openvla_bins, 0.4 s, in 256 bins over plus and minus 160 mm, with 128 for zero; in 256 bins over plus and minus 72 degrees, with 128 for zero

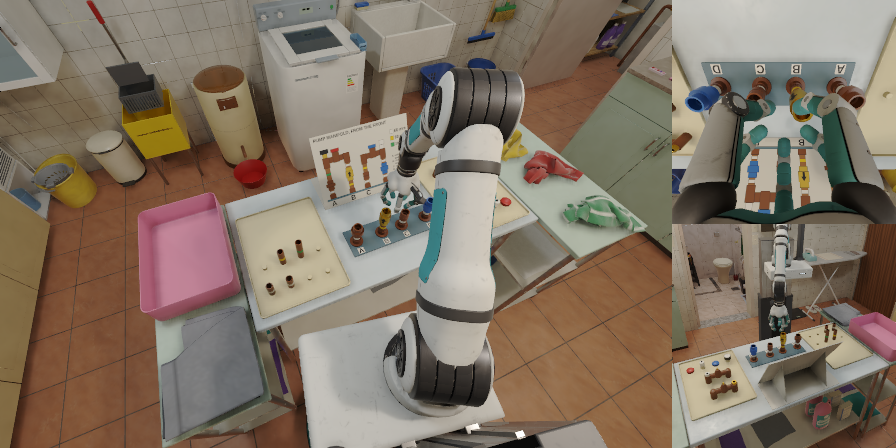R 214 -77 999, 0 56 83, -85 -43 30, 44, tips 0 -30 146, 29 -10 147, 18 24 146, -18 25 147, -28 -9 146. Base. Camera 978, 0 -57 -82

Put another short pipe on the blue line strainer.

65 153 99 128 128 128 72 128 128 128 128 128 128 128 128 128 128 128 128 128 128 128 128 128 128
